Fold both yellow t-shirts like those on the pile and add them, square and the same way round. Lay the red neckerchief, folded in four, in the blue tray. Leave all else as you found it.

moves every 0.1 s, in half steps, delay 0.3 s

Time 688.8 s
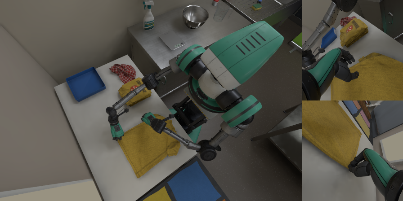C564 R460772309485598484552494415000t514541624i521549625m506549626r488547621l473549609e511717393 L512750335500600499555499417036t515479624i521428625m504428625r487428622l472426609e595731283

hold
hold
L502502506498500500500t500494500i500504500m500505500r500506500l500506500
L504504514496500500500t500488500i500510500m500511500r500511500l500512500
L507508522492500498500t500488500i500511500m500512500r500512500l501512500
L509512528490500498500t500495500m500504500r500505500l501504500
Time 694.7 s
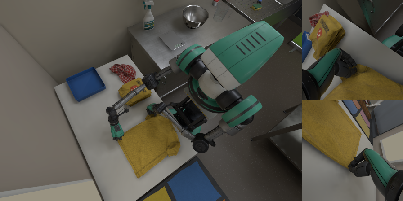C564 R460772309485598484552494415000t514541624i521549625m506549626r488547621l473549609e511717393 L521772356499596472536475410004t515464625i521447624m504443625r487442622l472440609e590733293

L505506516506522498500i501489503
L505506516506522498500i501488503
L506506514506522498500i501488503m500499501
L506506514506522498500i501488503
L506506514506520498500i501488503
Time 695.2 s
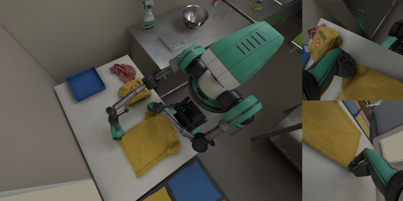C564 R460772309485598484552494415000t514541624i521549625m506549626r488547621l473549609e511717393 L521772360496597477520479404005t515464625i521446624m504443625r487442622l472440609e589733294

L504506510506516498500
L502506508504510500500i501488503
L502506506502506500500
hold
Li500489503
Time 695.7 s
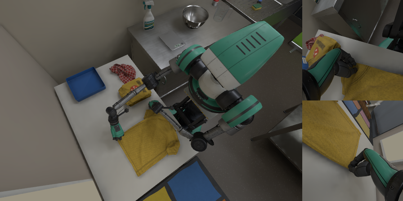C564 R460772309485598484552494415000t514541624i521549625m506549626r488547621l473549609e511717393 L522772363493598484503484401006t515464625i521443625m504442625r487442622l472440609e587732295

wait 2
L500498500t500505500i501484502m500495500r500495500l500495500
L500492500500498500500t500511500i501477501m500490500r500492500l500490500
L500486500502496500500t500514500i500474499m500488500r501491500l500488500
L498478500502492500500i500482498m500491500r500490500l500491500
L496472498504486500500i500503499
